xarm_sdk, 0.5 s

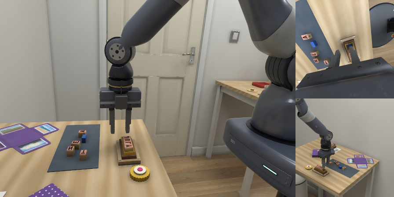R 463 -166 65, -1 0 -100, -100 8 1, 32. Camera 540 346 322, -28 -91 -30, -96 27 6
arm.set_servo_cartesian([462.8, -166.3, 64.6, 179.2, -0.1, -94.8])
arm.set_gripper_position(245)

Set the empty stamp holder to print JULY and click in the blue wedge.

arm.set_servo_cartesian([562.7, -242.1, 56.7, 179.3, 0.2, -101.1])
